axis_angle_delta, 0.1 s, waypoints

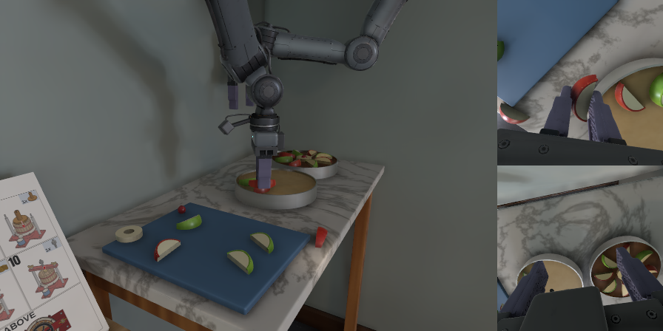R 497 -56 230, 0 0 -100, 0 -100 0, 94. L 267 232 92, 0 0 -100, 57 -82 0, 25. Base. Camera -70 886 351, 48 -83 -29, -87 -50 0

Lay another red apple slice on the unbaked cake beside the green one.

right position: 0.0 0.0 0.0
left position: 3.3 -4.4 0.0; rotation: 0.00 0.00 -1.00 9.0; gripper: 2.4
base: 0.0 0.0 0.0
